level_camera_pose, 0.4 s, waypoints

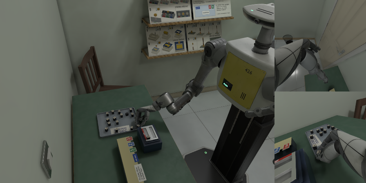R 9 908 851, -33 71 -63, -88 0 47, 3, tips 16 36 134, 17 64 135, 6 47 75, -11 44 66. L 292 356 301, -75 66 3, -20 -27 94, 104, tips 9 10 133, 25 -112 135, 6 -113 135, -11 -113 131. Base. Camera 939, 0 61 80, 100 0 0
R502727463467571437412500547003t500500500i500500500m500500500r500500500 L573589325425566503480473594104t500500500i500500500m500500500r500500500 B500500500

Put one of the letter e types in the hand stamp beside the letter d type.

R502724463467571437412500547000t501514496i502488496m500500496r500501496
